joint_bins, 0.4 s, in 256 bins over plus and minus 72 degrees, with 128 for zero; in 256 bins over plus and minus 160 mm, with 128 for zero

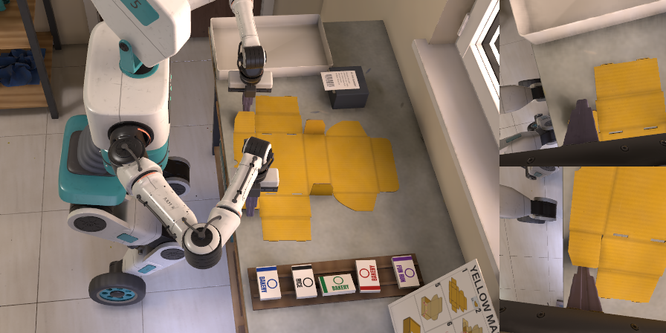R joints 97 58 -95 124 92 -95 -23, 369 -258 38, 0 -11 -99, 100 -2 0, 0. L joints 98 31 -95 115 -85 93 -7, 377 117 37, 0 11 -99, 100 -1 0, 0. Torso joints 211. Base. Camera 203 -1147 1613, 9 55 -83, 100 -5 7

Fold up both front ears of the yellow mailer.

126 142 136 127 140 140 115 0 124 143 138 134 132 115 120 0 128 128 128 128
